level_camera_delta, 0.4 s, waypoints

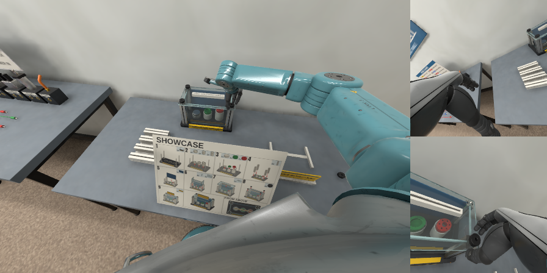R 130 428 536, 0 100 0, 64 0 76, 44, tips 15 18 124, 24 76 126, 7 76 125. L -479 177 142, 0 100 0, 34 0 -94, 96, tips 15 12 123, 21 -106 124, 4 -106 125. Base. Head -20 52. Camera 1390, 0 79 62, 100 0 0

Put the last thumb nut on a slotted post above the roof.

R502476490500499500499t500500500i500500500m500500500 L500500500500500500500 B500500500
